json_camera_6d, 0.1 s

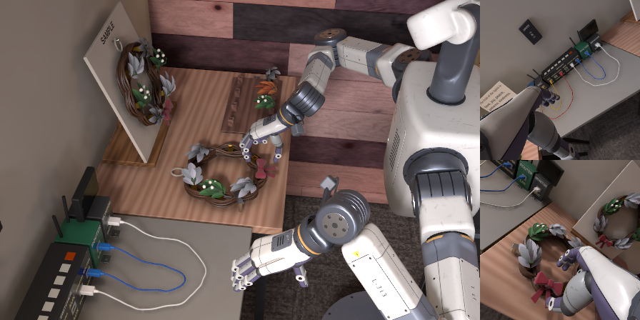R 61 -8 1601, -3 76 65, -99 -9 7, 60, tips 14 9 124, 23 84 126, 6 84 125, -10 41 61, -22 39 56. L 58 216 1053, -1 75 66, 99 9 -8, 96, tips 15 12 123, 21 -106 124, 4 -106 125, -13 -107 122, -28 -104 102. Base. Camera 1141, 1 -75 -66
{"right": {"position": [0.061, -0.008, 1.601], "rotation": [-0.112, 0.639, -0.761, -0.993, -0.093, 0.069], "gripper": 0.060, "thumb": [0.014, 0.009, 0.124], "index": [0.023, 0.084, 0.126], "middle": [0.006, 0.084, 0.125], "ring": [-0.010, 0.041, 0.061], "little": [-0.022, 0.039, 0.056]}, "left": {"position": [0.058, 0.216, 1.053], "rotation": [0.119, -0.655, 0.746, 0.993, 0.087, -0.082], "gripper": 0.096, "thumb": [0.015, 0.012, 0.123], "index": [0.021, -0.106, 0.124], "middle": [0.004, -0.106, 0.125], "ring": [-0.013, -0.107, 0.122], "little": [-0.028, -0.104, 0.102]}, "base": [0.000, 0.000, 0.000]}

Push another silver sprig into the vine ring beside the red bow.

{"right": {"position": [0.062, -0.009, 1.600], "rotation": [-0.112, 0.639, -0.761, -0.993, -0.092, 0.069], "gripper": 0.062, "thumb": [0.015, 0.009, 0.124], "index": [0.024, 0.085, 0.125], "middle": [0.006, 0.085, 0.126], "ring": [-0.010, 0.040, 0.065], "little": [-0.021, 0.039, 0.057]}, "left": {"position": [0.058, 0.216, 1.053], "rotation": [0.119, -0.655, 0.746, 0.993, 0.087, -0.082], "gripper": 0.096, "thumb": [0.015, 0.012, 0.123], "index": [0.021, -0.106, 0.124], "middle": [0.004, -0.106, 0.125], "ring": [-0.013, -0.107, 0.122], "little": [-0.028, -0.104, 0.102]}, "base": [0.000, 0.000, 0.000]}
